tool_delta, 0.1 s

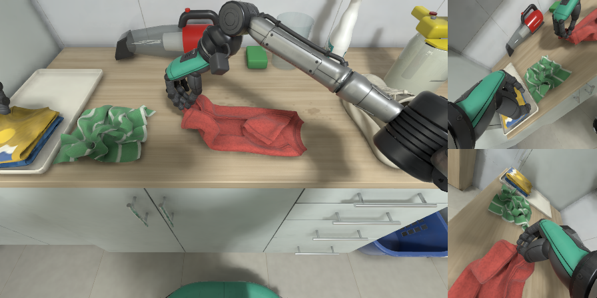R -91 343 396, -7 100 1, -99 -7 14, 0, tips 16 43 122, 22 57 125, 4 54 123, -12 51 122, -28 54 109. L -363 234 241, 0 100 -1, -15 -1 -99, 17, tips 15 -24 124, 15 -69 125, 6 -43 74, -10 -40 66, -21 -39 59. Base. Head 0 46. Camera 1294, 0 80 61, 100 0 0

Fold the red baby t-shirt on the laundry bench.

R500509515501499500500t502514494i499489496m500498499r500500500l500501500 L500500500500500500499t500500500i500500500m500500500r500500500l500500500 B500500500
